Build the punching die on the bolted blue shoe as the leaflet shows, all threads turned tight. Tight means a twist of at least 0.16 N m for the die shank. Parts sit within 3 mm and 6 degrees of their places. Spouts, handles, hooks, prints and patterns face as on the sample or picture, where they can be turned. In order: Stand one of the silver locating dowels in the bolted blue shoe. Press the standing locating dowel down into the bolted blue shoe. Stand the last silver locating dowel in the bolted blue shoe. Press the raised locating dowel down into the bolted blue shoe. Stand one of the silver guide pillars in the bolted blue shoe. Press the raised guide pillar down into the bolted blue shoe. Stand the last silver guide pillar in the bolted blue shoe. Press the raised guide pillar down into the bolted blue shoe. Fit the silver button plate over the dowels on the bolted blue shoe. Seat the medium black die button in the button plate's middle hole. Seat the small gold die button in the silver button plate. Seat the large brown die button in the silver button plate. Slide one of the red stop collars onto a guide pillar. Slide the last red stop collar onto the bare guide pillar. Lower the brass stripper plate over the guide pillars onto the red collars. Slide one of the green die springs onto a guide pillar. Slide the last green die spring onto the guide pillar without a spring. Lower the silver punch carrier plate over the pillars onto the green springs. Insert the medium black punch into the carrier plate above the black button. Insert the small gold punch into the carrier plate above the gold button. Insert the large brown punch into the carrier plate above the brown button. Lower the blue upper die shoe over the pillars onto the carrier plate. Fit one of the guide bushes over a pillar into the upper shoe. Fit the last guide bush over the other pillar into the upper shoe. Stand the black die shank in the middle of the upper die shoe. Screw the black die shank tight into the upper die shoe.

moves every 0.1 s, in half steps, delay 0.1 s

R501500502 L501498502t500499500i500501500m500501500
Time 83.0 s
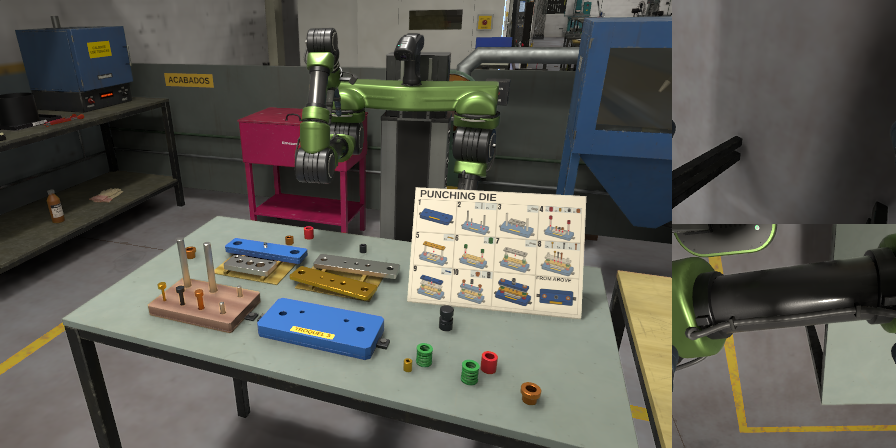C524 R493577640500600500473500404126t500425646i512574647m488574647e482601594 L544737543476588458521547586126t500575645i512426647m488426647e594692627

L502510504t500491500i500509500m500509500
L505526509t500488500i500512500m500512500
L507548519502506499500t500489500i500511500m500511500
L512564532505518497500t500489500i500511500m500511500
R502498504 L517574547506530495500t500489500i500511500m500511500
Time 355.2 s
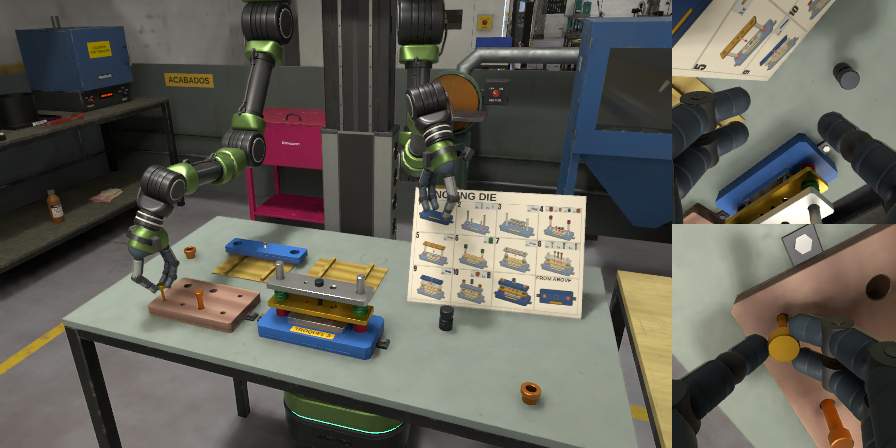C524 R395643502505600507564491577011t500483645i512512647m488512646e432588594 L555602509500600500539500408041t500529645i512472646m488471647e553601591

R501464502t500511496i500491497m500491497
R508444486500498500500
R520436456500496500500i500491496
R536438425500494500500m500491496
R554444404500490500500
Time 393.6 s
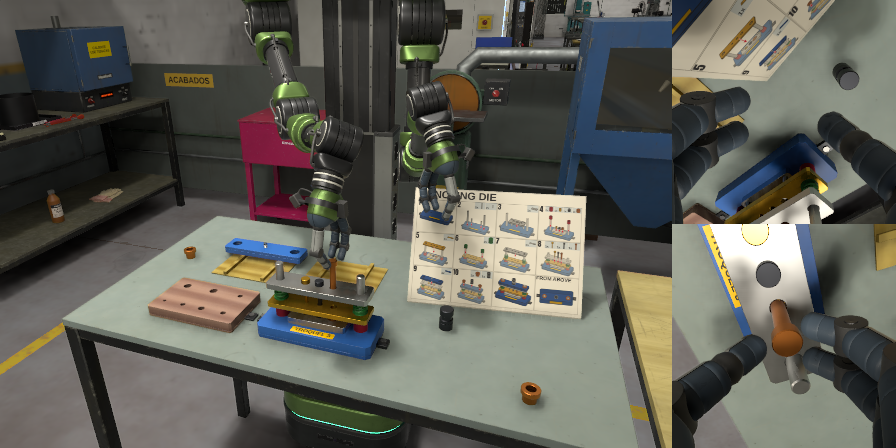C524 R496613476506599510549488586021t500481645i512519647m488518646e474562567 L555602509500600500539500408041t500529645i512472646m488471647e553601591

hold
hold
R499500504t500504500i500495500m500496500
hold
Rt500504501i500495500m500496501
Rt500504500i500494499m500496500
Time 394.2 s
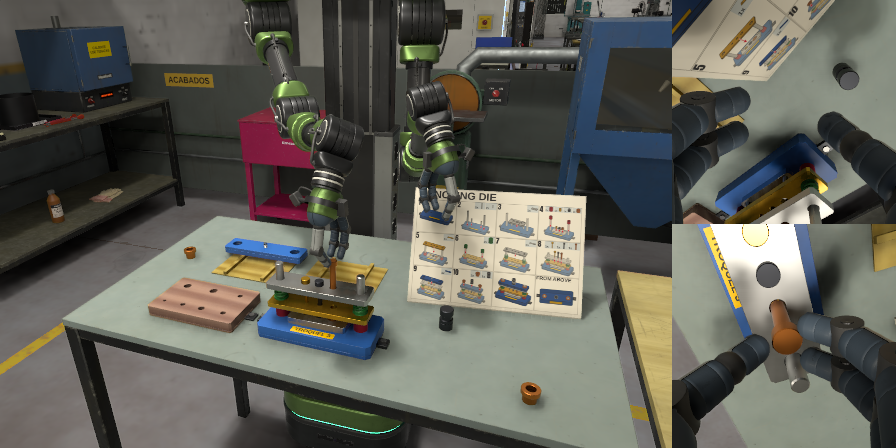C524 R496613476506599511549487586015t500483645i512516647m488516646e474561567 L555602509500600500539500408041t500529645i512472646m488471647e553601591

Rt500505500i500494500m500495500
Rt500505500i500495500m500494500
R499502503t500499500i500495500m500495500
R499504504t500499500i500494500m500495500
R498512505i500499499m500494499
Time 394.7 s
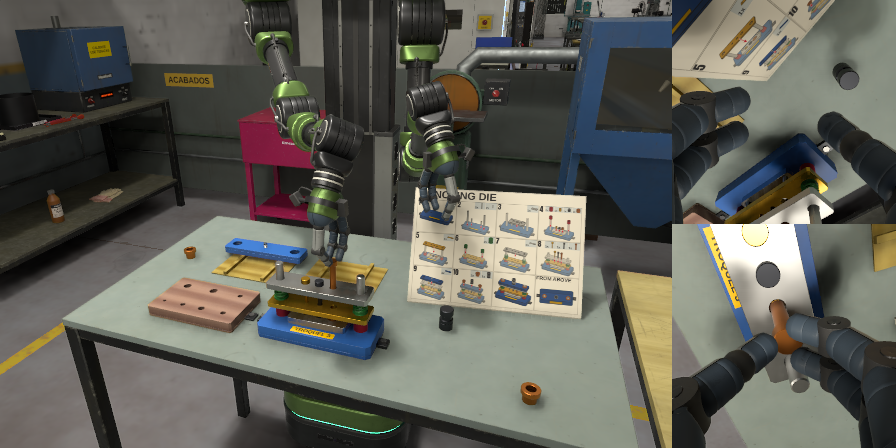C524 R496613476506599511549487586006t500487646i512510647m488511647e474561567 L555602509500600500539500408041t500529645i512472646m488471647e553601591

R498518505t500506498i500498499m500498499
R496524506t500512495i500495497m500495497
R496530506t500517493i500491496m500492496
R494534507500500500500i500489495m500489495
R494538507
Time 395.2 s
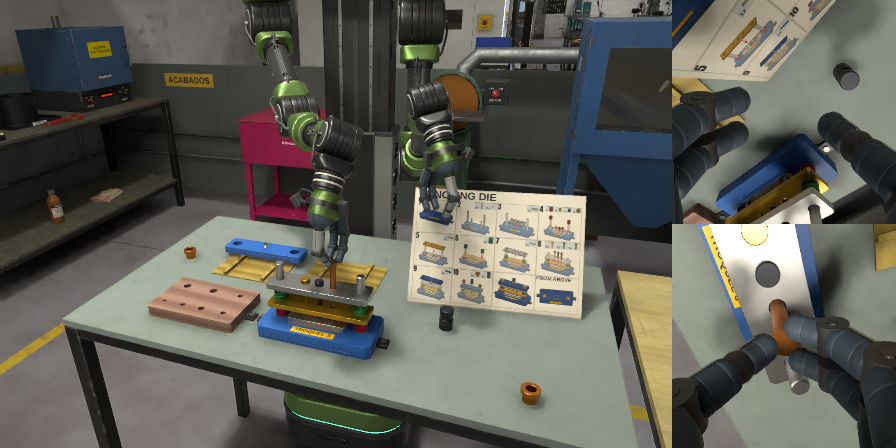C524 R496614476506599510549488586004t500488645i512509646m488510647e474561567 L555602509500600500539500408041t500529645i512472646m488471647e553601591

R495542508
R496546508
R496552506
R496554506
R495552508
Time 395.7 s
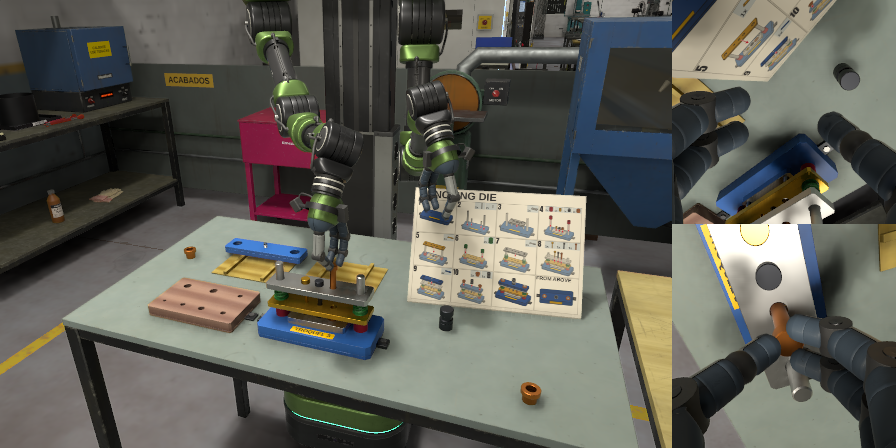C524 R496617476507599510549488587004t500489644i512510646m488511647e474561567 L555602509500600500539500408041t500529645i512472646m488471647e553601591

R495550508
R495546508
hold
hold
hold
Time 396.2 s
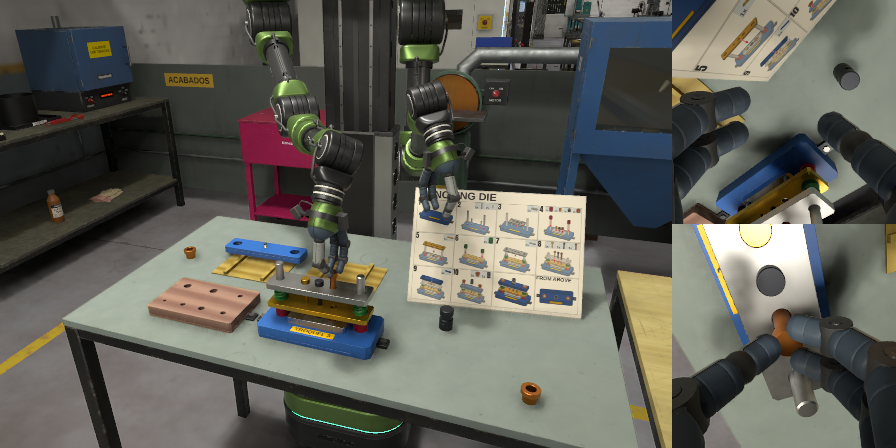C524 R496620475507599510549488587004t500489644i512510646m488511647e474561567 L555602509500600500539500408041t500529645i512472646m488471647e553601591

hold
R495536508
R495540508
R495544508
R495544508
R493544509
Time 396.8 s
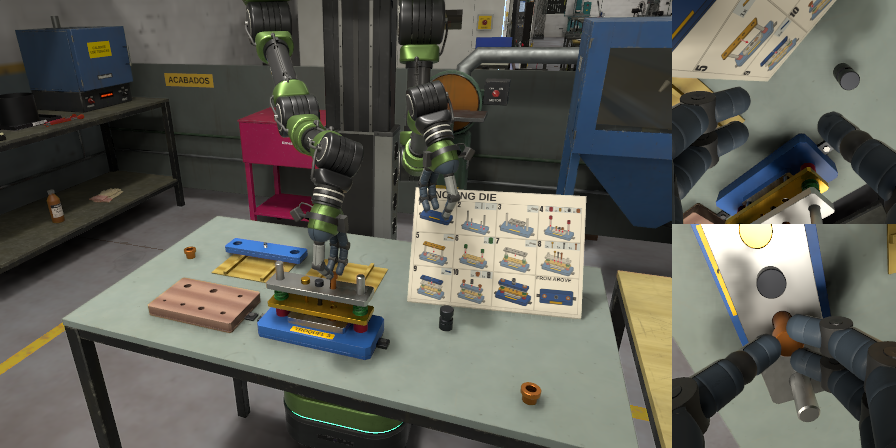C524 R496622476507599510549488587004t500489644i512510646m488511647e474561567 L555602509500600500539500408041t500529645i512472646m488471647e553601591

R493544509
R493542509
hold
hold
hold
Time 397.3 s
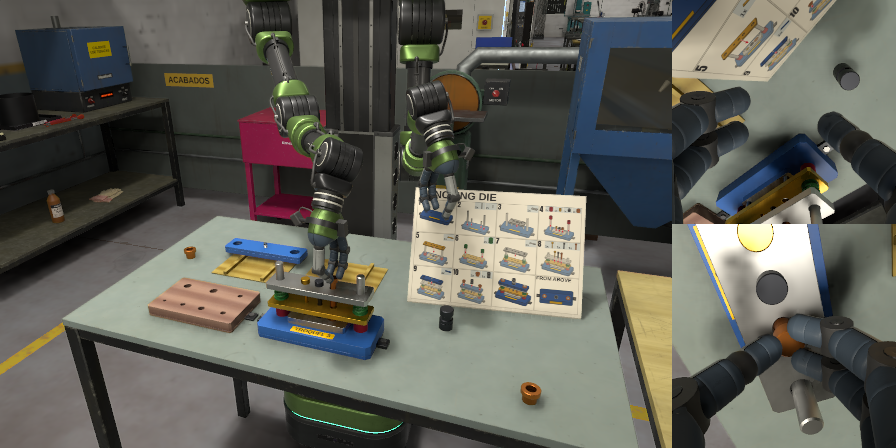C524 R496624476507599510549488587004t500490644i512511646m488511647e474561567 L555602509500600500539500408041t500529645i512472646m488471647e553601591

hold
R494534507
R493536505
R493538505
R493540505
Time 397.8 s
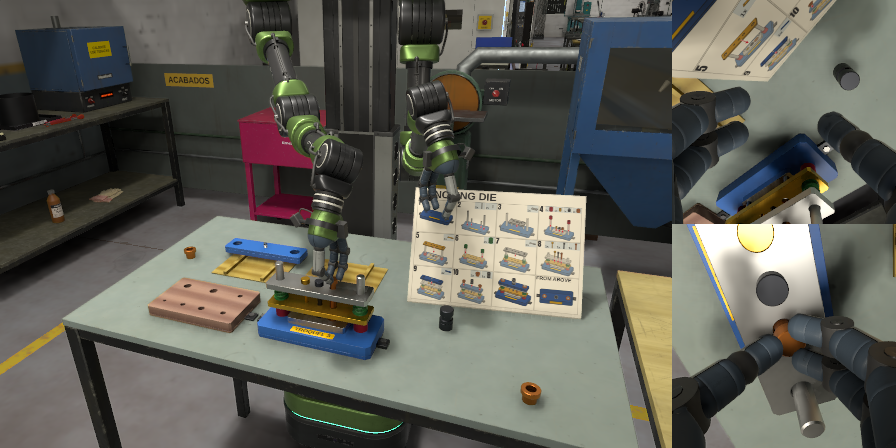C524 R496625476507599510549488587004t500491644i512511646m488512647e474561567 L555602509500600500539500408041t500529645i512472646m488471647e553601591

R494542507
R494544507
R494548507
R494552507
hold
